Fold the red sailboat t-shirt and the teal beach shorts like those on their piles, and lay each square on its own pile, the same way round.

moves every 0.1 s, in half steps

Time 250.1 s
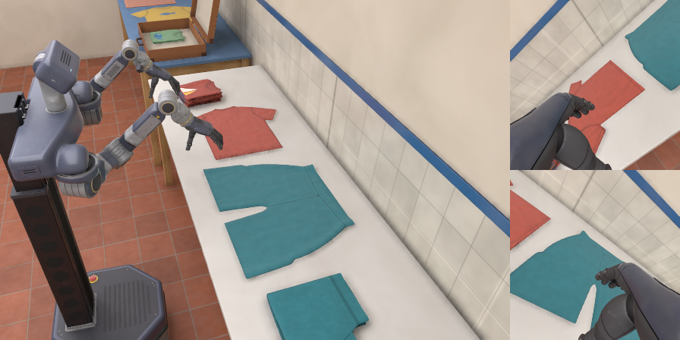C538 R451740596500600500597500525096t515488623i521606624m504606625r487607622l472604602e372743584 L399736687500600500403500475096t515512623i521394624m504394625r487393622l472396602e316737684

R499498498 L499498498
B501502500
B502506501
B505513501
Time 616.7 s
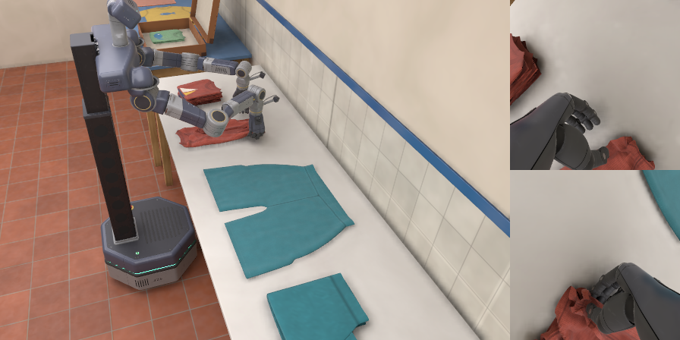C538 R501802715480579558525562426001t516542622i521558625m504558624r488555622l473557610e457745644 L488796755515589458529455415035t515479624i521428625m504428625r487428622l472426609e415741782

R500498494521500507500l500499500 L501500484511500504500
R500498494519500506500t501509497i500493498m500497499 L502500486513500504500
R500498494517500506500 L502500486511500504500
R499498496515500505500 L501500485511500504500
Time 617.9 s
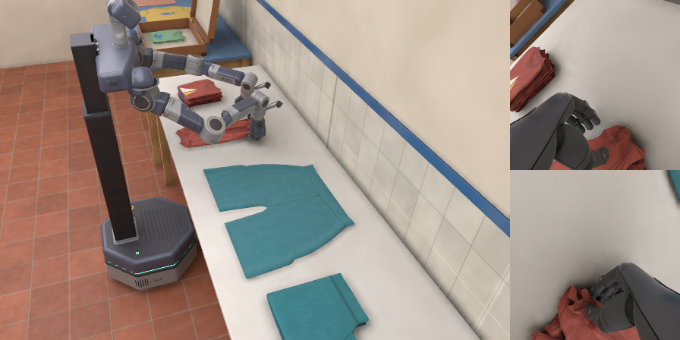C538 R502801714476567570522574437000t516542622i521558625m504557624r488554622l473555610e454750638 L490798748506598483532482407035t515479624i521428625m504428625r487428622l472426609e424736763

L500508494510500503500
L500514494508500502500
L499518496508500502500
L497520497508500502500
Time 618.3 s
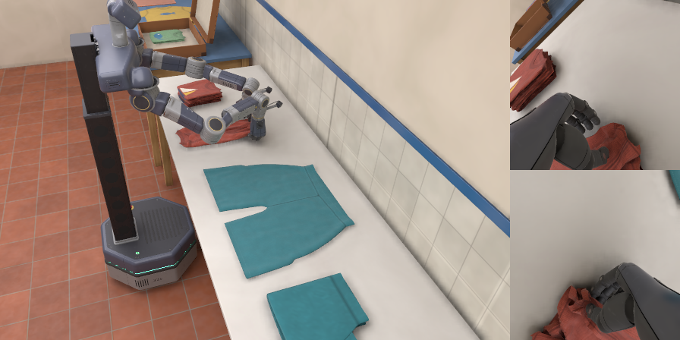C538 R502801714476567570522574437000t516542622i521558625m504557624r488554622l473555610e454750638 L490801747503599489532489406035t515479624i521428625m504428625r487428622l472426609e425736756

L497520497506500500500
L499518497506500500500
hold
L496504499
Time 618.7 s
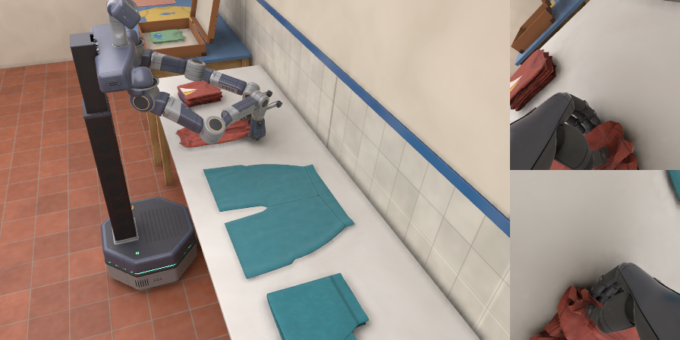C538 R502801714476567570522574437000t516542622i521558625m504557624r488554622l473555610e454750638 L490804747503600493533493406035t515479624i521428625m504428625r487428622l472426609e425737750

hold
hold
Lt501500501i501500501
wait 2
R497498501
hold
Li501499500
hold
Lt500498499i500501500r500502500l500503500
Lm500502500r500501500l500502500
L499504497t500497499i500503500m500503500r500503500l500503500
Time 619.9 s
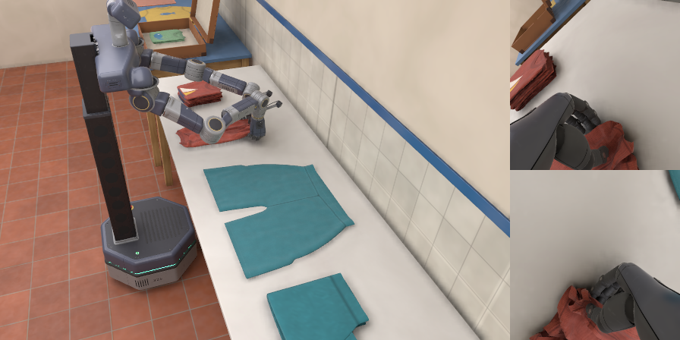C538 R501801714476567570522574437000t516542622i521558625m504557624r488554622l473555610e454750638 L490804747503600494533493406033t515477624i521429625m504429625r487429622l472428609e425737750

Lt500494499m500501500r500504500l500504500
L497504495t501488498i500506499m500501500
Lt502483496i499509498m500503499r500503500l500503500
L497504495i499509498r500502500l500502500
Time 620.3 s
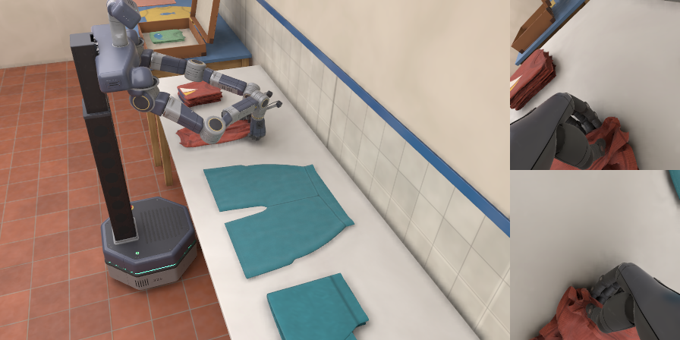C538 R502801714476567570522574437000t516542622i521558625m504557624r488554622l473555610e454750638 L491804746503600493533493406015t516464621i521436624m504432624r487434622l472432609e425737749

Lt501490497i500506498m500504499r500503500l500503500
L497500497t500495499i500504499m500503500r500503500
L497500497m500503500l501503500
L497500495t500497500i500503500m500502500r500502500
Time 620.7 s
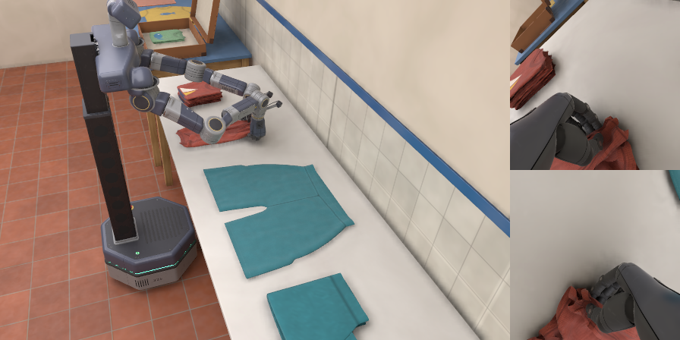C538 R501801714476567570522574437000t516542622i521558625m504557624r488554622l473555610e454750638 L491804745503600493532492406006t516458620i521439623m504436624r487437622l472435609e425737748

Li500504500m500502500r500502500l500502500
L497500497t500496499m500502500r500503500l500502500
Lt500496499i500505499m500503500r500503500l500503500
L497500497t500495499i500505499m500503500r500503500
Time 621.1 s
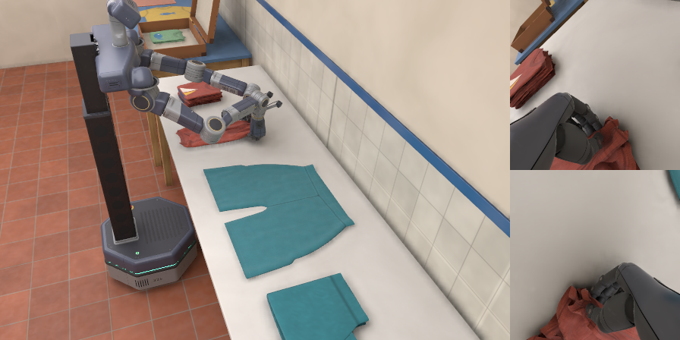C538 R501801714476567570522574437000t516542622i521558625m504557624r488554622l473555610e454750638 L491804745503600493533492406003t516457621i521440624m504438624r487440622l473438609e425737747

L497500497l500502500
L497500497t501495498i500506498m500503499r500502500l500502500
L497500497t501494498i500507498m500503499r500502500l500502500
L497500497
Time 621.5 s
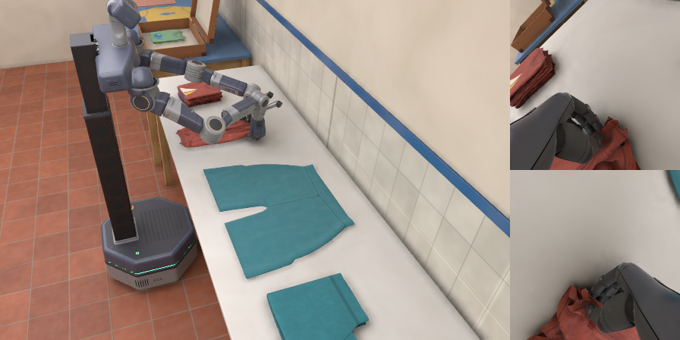C538 R501801714476567570522574437000t516542622i521558625m504557624r488554622l473555610e454750638 L491804744503600493532492406001t516456621i521441624m504439624r487442622l472440609e425737746

L497500497
Lm500503499r500501500l500501500
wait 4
Li499507498
hold
Lt501493498r500501500
hold
Li500507498m501503500l500501500
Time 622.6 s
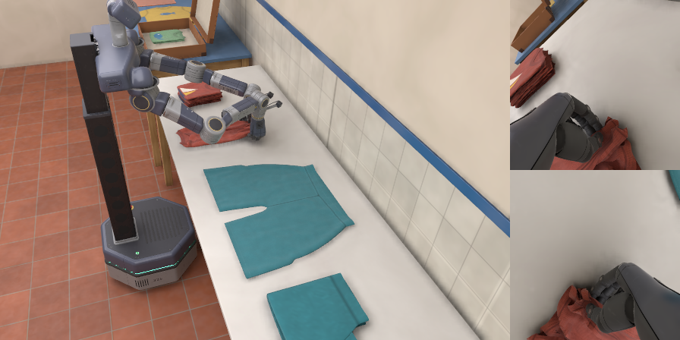C538 R501801714476567570522574437000t516542622i521558625m504557624r488554622l473555610e454750638 L492804743503600493532492406001t516456622i521441625m504440625r487444622l472442609e426736745

hold
R498496499 L496502501t501493497m500504499r500501500
R497492501501496496500 L495502503492502498500t501492497i499508498l500501500
R496488501502492492500 L495500503487502496500r500501500
R494488500502492492500 L494500506483502494500e495504559
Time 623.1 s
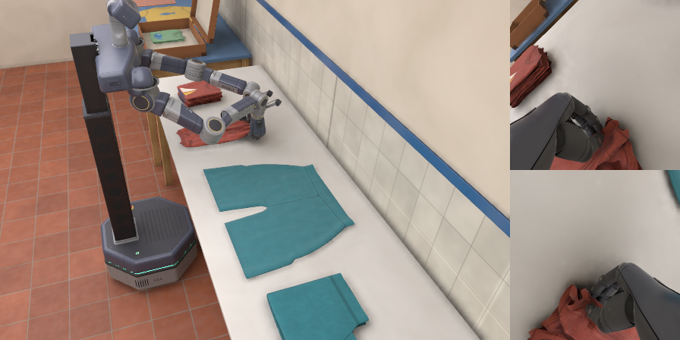C538 R501799714476567570527574438000t516542622i521558625m504557624r488554622l473555610e454750636 L492804743505599487531486406000t516457622i520442625m504441624r487445622l472443609e425737750

R494486500503492490500e501496485 L492500506480502491500t501491497i500509497m500504499r500501500l500501500e493504567
R494486500506490489500t500510496 L492498506478502491500e487510565
R494486500506490489500 L494496506477504493500r500501500
R494488498506490489500 L494494506476504490500t501490496m501504499r500502500l500501500
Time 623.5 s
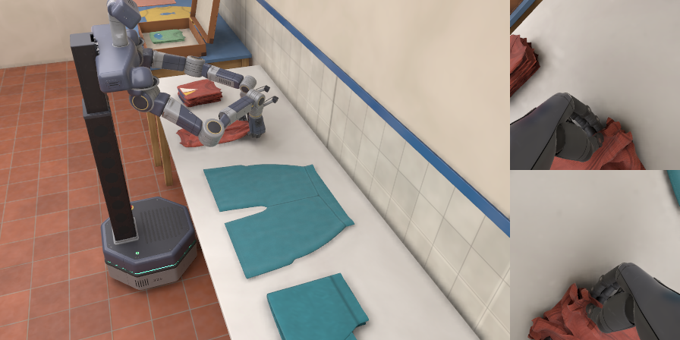C538 R500797714476566571535574443000t516542622i521558625m504557624r488554622l473555610e453750632 L491803744510596473528471409000t516457622i521442625m503442625r487445622l472444609e423739764

R494488498506490489500 L494494506476502490500i499509497
R494488498506488487500 L494492506474502489500
R492488498506488487500 L494492506474504489500t501489496
R492488498508488488500 L494492506472504489500
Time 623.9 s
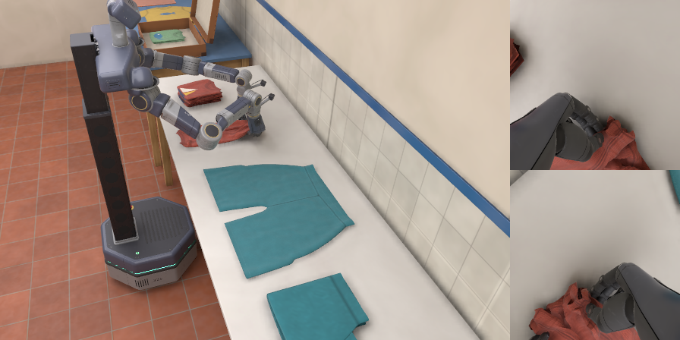C538 R500795713476565572547573450000t516542622i521558625m504557624r488554622l473555610e452751628 L491802744517588455523452415000t516457622i521442625m504442625r487447622l472445609e417743776

R492488498508488488500 L496490507472504489500
R492488498509488486500 L494490506470504488500i500510497l500501500
R492488498507486485500 L494490504471506486500e467520538
R492488498507486485500 L494488504476508484500m500504498
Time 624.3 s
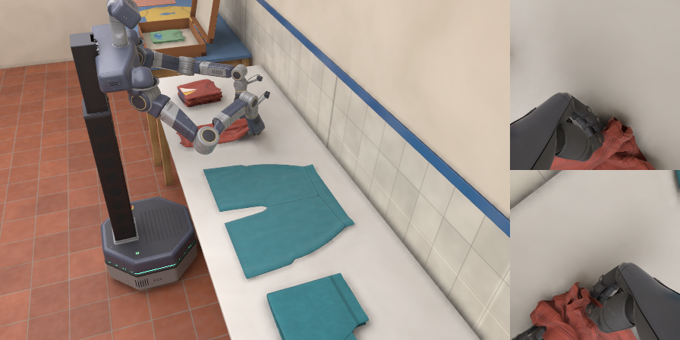C538 R498792713475563573560569460000t516542622i521558625m504557624r488554622l473555610e449754624 L490799745523572435513431429000t516457623i521443626m504442625r487447622l472446609e409748785

R492488498509486486500 L495488503483510482500r500501500
R490488497509486486500 L494486500492516480500t500488495
R490486497509486484500e488506479 L490484499501520477500
R490486497509488484500 L487480500504520474500
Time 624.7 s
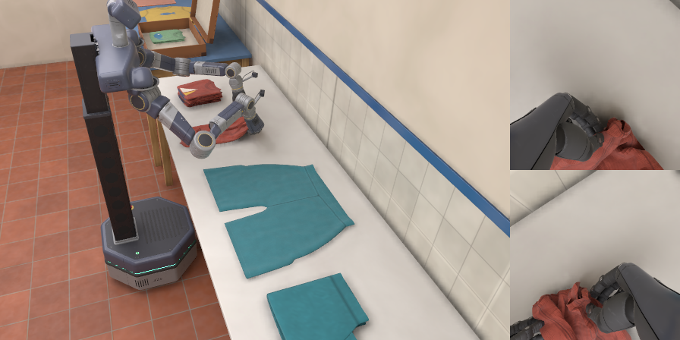C538 R497789712474561575571564472000t516542622i521558625m504557624r488554622l473555610e446756619 L489795744525565428493427432000t516457623i521443626m504443624r487448622l472446609e402752791

R490484497507488484500 L487480500504520474500
R489486496507488484500 L488480498504522476500
R487486496507488485500 L486478498504522476500
R487486496509488486500 L484478497504520474500
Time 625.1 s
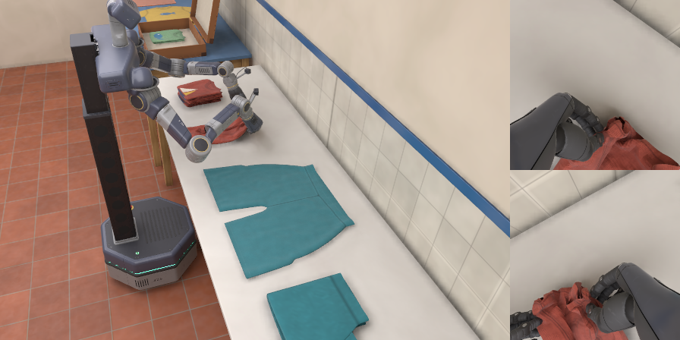C538 R495786712474560576581557482000t517542622i521558625m504557624r488554622l473555610e442758615 L486791744526562426468433432000t516457623i521443626m504443624r487448622l472446609e395756795

R487484496509488484500 L486480498504520474500e467510519
R487484496507488485500 L484480497504520476500
R487486496507488485500 L484480497504518476500
R487486496507488485500 L482480496504516476500
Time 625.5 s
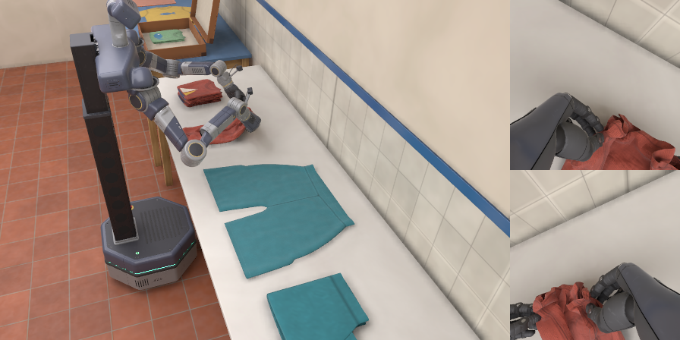C538 R492783711474559577588548493000t517542622i521558625m504557624r488554622l473555610e437761612 L483787743527560425447444437000t516457623i521443626m504443624r487448622l472446609e387759799

R487486496507488485500 L483480494504516476500
R485486495506490487500 L483480494505516478500
R485488495508490488500 L481482494505516478500
R487488496508490488500e485504489 L480482496504516480500
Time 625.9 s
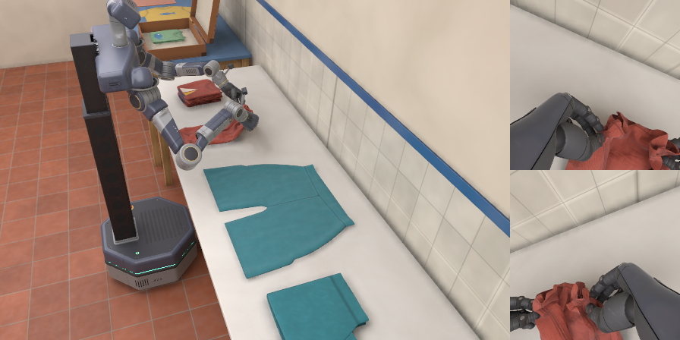C538 R490781710474557578592540501000t517542622i521558625m504557624r488554622l473555610e432764609 L480783742527558424433455441000t516457623i521443626m504443624r487448622l472446609e380763800

R486488498506490489500 L480482496502514480500
R489488496506492489500 L483484494502514482500e473506506
R489490496505492491500 L483486494503512484500
R489490496505492491500 L485486495503510484500
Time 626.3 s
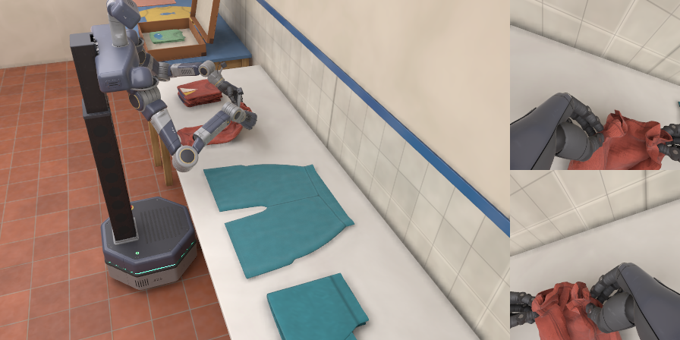C538 R487778709473556578594531510000t517542622i521558625m504557624r488554622l473555610e429765607 L476779741527556422421467449000t517457623i521443626m504443624r487448622l472446609e374765801

R490490497503494490500 L485488495502510486500
R492494498 L490490497
L496496499501502498500
hold
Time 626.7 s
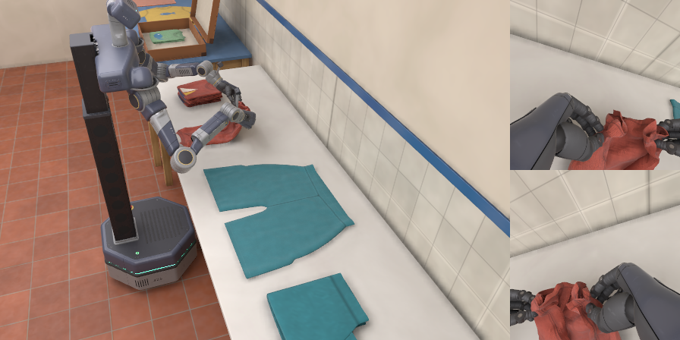C538 R486777709473556578595528512000t517542622i521558625m504557624r488554622l473555610e427766606 L475778740527556422417472451000t517457623i521443626m504443624r487448622l472446609e371766801

hold
hold
hold
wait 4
R489494496502496494500 L487494496502504494500
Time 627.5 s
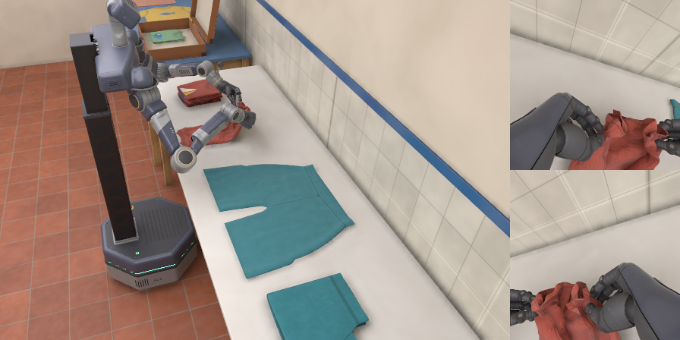C538 R486777709473556578595528513000t517542622i521558625m504557624r488554622l473555610e428766606 L475778740527556422417472451000t517457623i521443626m504443624r487448622l472446609e371766801

R479490493504492489500 L477490494504508489500
R471488491506490487500 L471488493504510487500
R470488490504490487500 L470488490504510487500
R470488490505490485500 L470488490505510485500e470506503
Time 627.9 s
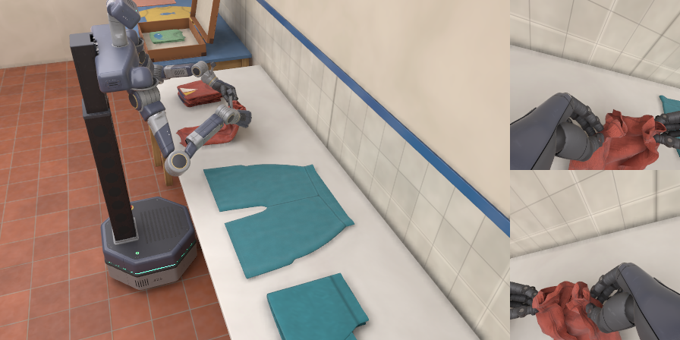C538 R480775707473556578596518520000t517542622i521558625m504557624r488554622l473555610e422768604 L469775739527556422411482457000t517457623i521443626m504443624r487448622l472446609e365768800

R470488490506488483500 L469490492506512483500
R468488489506486483500 L467490491506514483500
R464490488506486483500e462510488 L464490488506514483500
R465492486508486482500e457510490 L464490488506514481500
